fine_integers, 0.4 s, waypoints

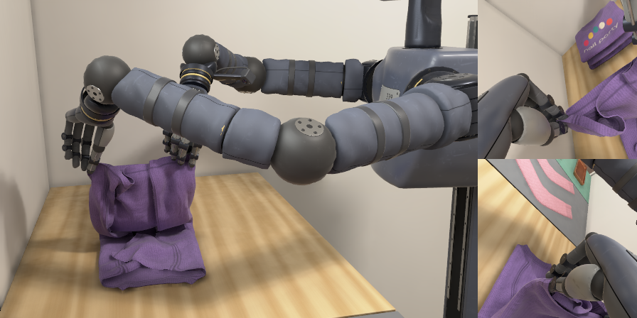R 530 130 988, 24 4 -97, -7 100 3, 0, tips 13 41 126, 22 53 126, 1 50 127, -13 47 122, -28 49 110. L 703 164 990, 27 -17 -95, -27 93 -24, 0, tips 14 -40 125, 21 -52 126, 4 -50 127, -13 -47 122, -28 -49 110. Base. Camera 466 1143 1226, -3 -97 -23, -100 3 -2
52952,13046,98849,-1037,28943,507,0,1332,4058,12586,2183,5281,12641,118,5039,12727,-1275,4701,12174,-2756,4886,10954,70330,16431,99039,-4483,28435,-3093,0,1382,-4009,12511,2056,-5233,12621,363,-4972,12705,-1271,-4684,12179,-2770,-4926,10955,0,0,0

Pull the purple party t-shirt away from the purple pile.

51491,20945,89124,-1088,28820,200,0,1892,8121,10637,1855,3092,11637,550,3759,12043,-1274,4726,12172,-2769,4927,10952,68965,24226,89268,-4333,28724,-3207,23,1678,-5878,11892,1966,-4125,12219,488,-4205,12335,-1271,-4679,12180,-2754,-4969,10953,0,0,-3
